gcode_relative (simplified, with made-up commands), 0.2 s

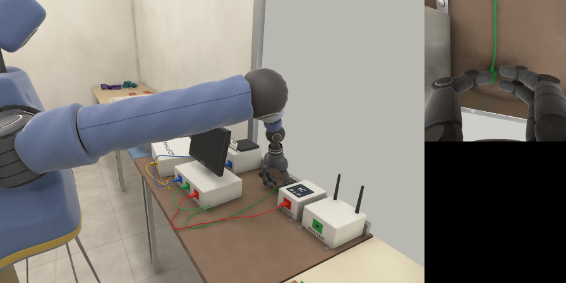R 947 -167 18, 14 2 -99, -19 98 -1, 12, tips 0 -17 158, 15 17 160, -15 17 159. Base. Camera 159 -929 658, 48 80 -37, 86 -52 0

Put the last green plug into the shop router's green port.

G91 G1 X-0.3 Y4.0 Z-1.9 A0.0 B0.0 C0.0 S8.0
M100 (thumb) 0.0 3.3 -1.5
M100 (index) 0.0 -3.4 -2.3
M100 (middle) 0.0 -2.6 -1.5
